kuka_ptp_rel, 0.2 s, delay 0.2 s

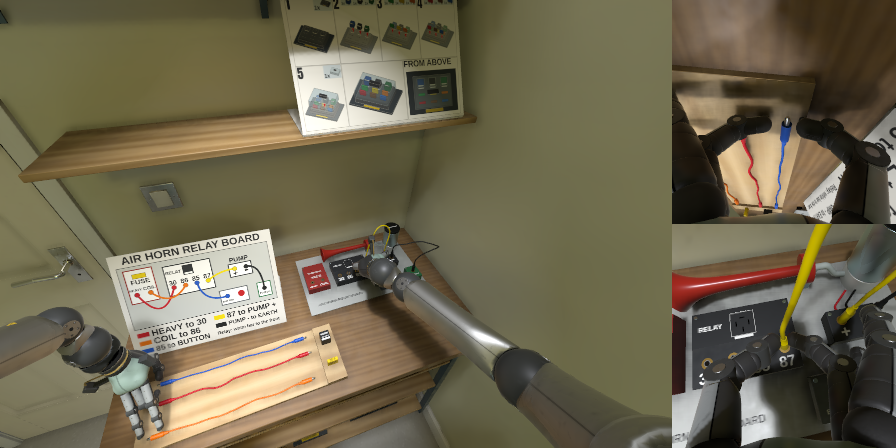R joints 30 25 -41 71 -5 -42 138, 755 -234 73, 75 -4 -66, -1 -100 5, 4, tips 0 -12 143, 23 79 145, 0 10 146, -23 77 145. L joints 64 58 -98 78 -54 5 -62, 488 385 14, -2 -22 -98, 99 15 -5, 22, tips 0 21 129, 23 -101 131, 0 -19 131, -23 -102 129. Torso joints 906. Base. Camera 139 -14 792, 75 -14 -64, -18 -98 0

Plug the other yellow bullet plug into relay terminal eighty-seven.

R: PTP_REL {A1 0.10, A2 -0.68, A3 -0.38, A4 -2.00, A5 0.76, A6 1.42, A7 -0.48}
R: GRIP(0.0)
L: PTP_REL {A1 -0.07, A2 -0.43, A3 -0.08, A4 -0.75, A5 0.05, A6 0.23, A7 -0.22}
L: GRIP(21.7)
